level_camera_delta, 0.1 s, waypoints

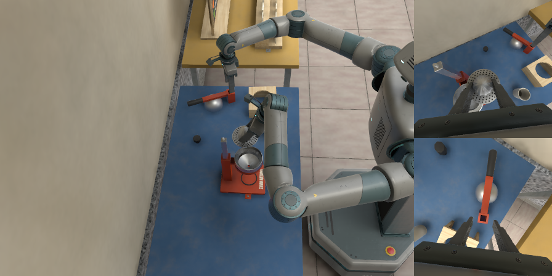R -39 1466 1279, 0 100 0, -25 0 97, 58. L 19 1330 904, -40 90 18, 41 0 91, 53. Base. Camera 1581, -8 83 56, 100 10 0

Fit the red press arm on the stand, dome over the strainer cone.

R500500500500499500500 L508509429500494500493 B500500500
